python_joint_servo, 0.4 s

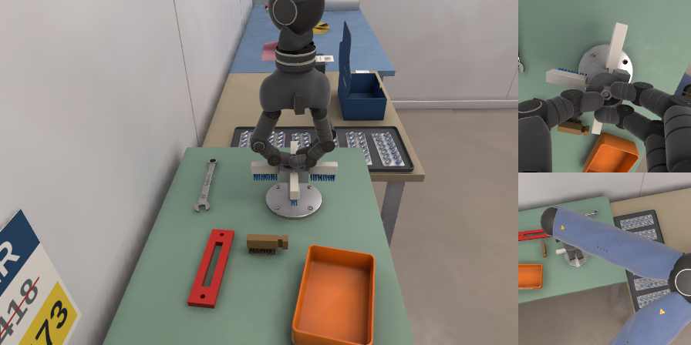R joints -11 128 6 121 -62 27 -34, 567 -540 976, 0 0 -100, -98 21 0, 0, tips 0 -13 159, 15 15 161, -15 -2 155. Torso joints 540. Base. Camera 767 -34 1360, -21 -78 -59, -96 29 -5
arm.servo_j([-0.190, 2.241, 0.099, 2.108, -1.089, 0.478, -0.598])
arm.gripper.move(0.000)
arm.move_thumb(0.000, -0.013, 0.159)
arm.move_index(0.015, 0.015, 0.161)
arm.move_middle(-0.015, -0.002, 0.155)
torso.move(0.540)
base.move(0.000, 0.000, 0.000)

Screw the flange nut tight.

arm.servo_j([-0.201, 2.204, 0.126, 2.090, -1.131, 0.471, 0.162])
arm.move_thumb(0.000, 0.012, 0.140)
arm.move_index(0.015, -0.013, 0.145)
arm.move_middle(-0.015, -0.012, 0.148)
